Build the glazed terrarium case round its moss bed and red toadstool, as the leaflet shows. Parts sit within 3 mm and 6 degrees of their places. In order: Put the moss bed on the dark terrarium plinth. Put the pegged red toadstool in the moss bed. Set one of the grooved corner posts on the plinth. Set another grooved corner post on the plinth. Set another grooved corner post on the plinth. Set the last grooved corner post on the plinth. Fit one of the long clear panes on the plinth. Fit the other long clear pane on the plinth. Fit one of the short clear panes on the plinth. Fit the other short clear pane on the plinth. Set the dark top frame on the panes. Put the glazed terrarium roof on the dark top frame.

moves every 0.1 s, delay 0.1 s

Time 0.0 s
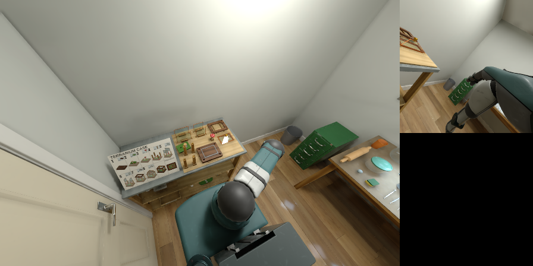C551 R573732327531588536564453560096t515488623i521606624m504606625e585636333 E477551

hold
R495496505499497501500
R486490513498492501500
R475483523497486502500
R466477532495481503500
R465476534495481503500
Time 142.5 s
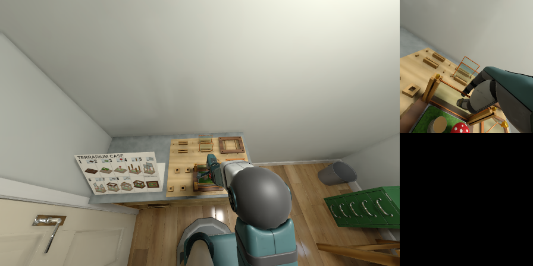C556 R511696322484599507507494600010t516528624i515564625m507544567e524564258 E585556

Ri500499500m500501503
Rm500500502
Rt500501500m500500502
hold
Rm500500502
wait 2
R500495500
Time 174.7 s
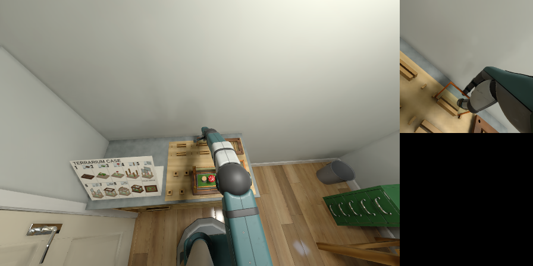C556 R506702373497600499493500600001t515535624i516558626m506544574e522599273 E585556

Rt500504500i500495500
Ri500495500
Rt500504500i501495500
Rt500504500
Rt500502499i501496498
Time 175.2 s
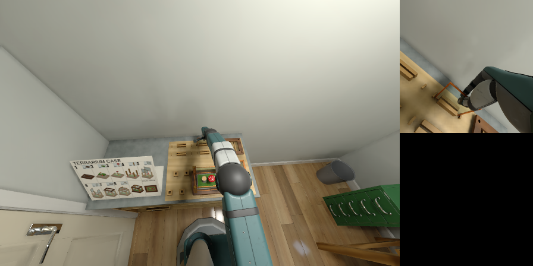C556 R506702374497600499493500600000t515538625i517553626m506544574e522599273 E585556

Rt501506498i501493497m500500498
Rt501510496i501489495m500500497
Ri501490496
Rt501510496m500500497
Rm500500497
Rm500500497
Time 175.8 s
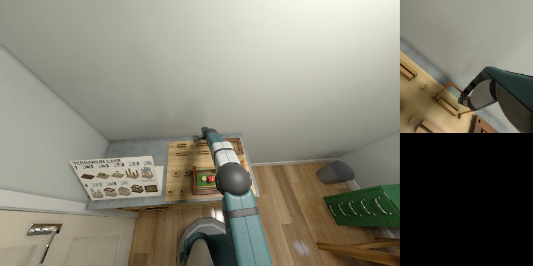C556 R506702373497600499493500600000t516539624i517552625m506544570e522599273 E585556

Rt501510497m500500497
hold
R500498500m500500497
R500490500
R500481499m500500497
R500473497
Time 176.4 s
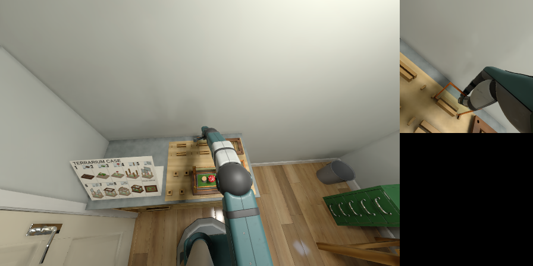C556 R506697373497600500493500600000t516539624i517552625m506544565e522596273 E585556

R500467493
R500460483500499499500m500501498
R500455472500497498500
R500453466500497498500
R501453465500497498500
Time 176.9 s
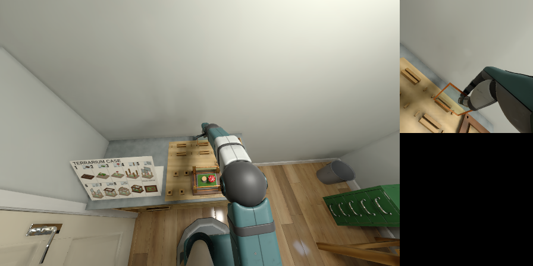C556 R506675361498600501489499599000t515539624i517552625m506545563e523573264 E585556

R501457468499497498500
R500462473499497498500
R500471480
R500481486499499499500
R500491493
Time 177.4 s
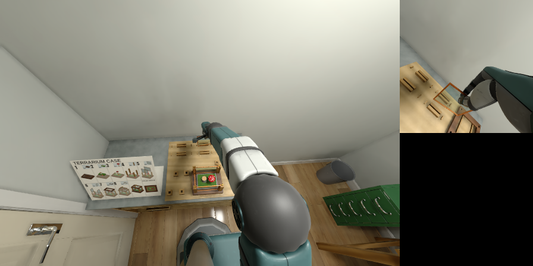C556 R507659350501600500485500599000t515539624i517552625m506545563e524556251 E585556

R500497498
hold
hold
B503500500
B511500500
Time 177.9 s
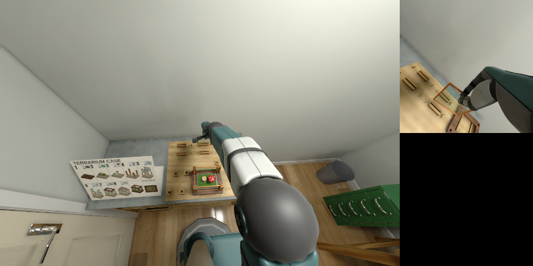C556 R507659350501600500485501599000t515539624i517552625m506545563e524555251 E585556

B523500501
B535500501
B545500501
B554500501
B560500502
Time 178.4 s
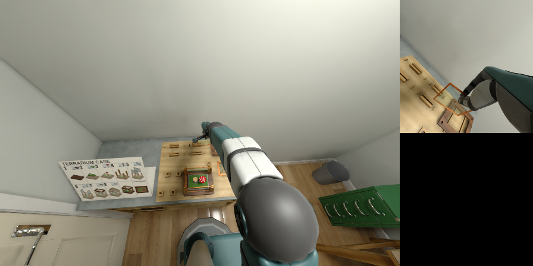C556 R507659350501600500485501599000t515539624i517552625m506545563e521555250 E585556

B564500502
B566500501
B566500501
B563500501
B558500501
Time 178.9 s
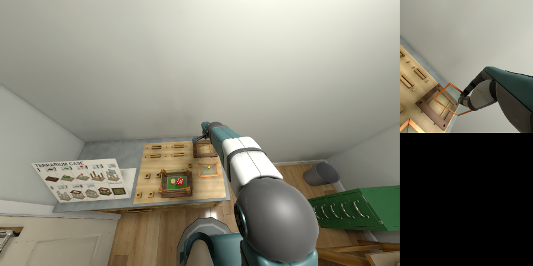C556 R506659350501600500485501599000t515539624i517552625m506545563e524555251 E585556

B550500500
B541500500
B531500500
B519500501
B508500501
